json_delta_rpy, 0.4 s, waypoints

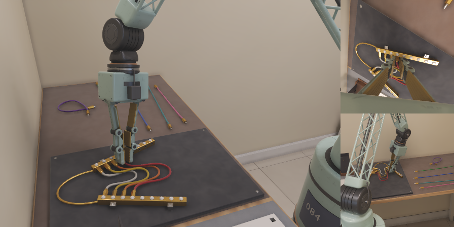R 646 -277 43, 12 30 -95, -91 -34 -22, 15. Base. Camera 751 384 547, -31 -82 -48, -94 34 2

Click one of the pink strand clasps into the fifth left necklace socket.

{"arm": {"position": {"x": -18.9, "y": -22.4, "z": 43.2}, "rotation": {"roll": -1.6, "pitch": 1.2, "yaw": -1.9}, "grip": 0.26}}
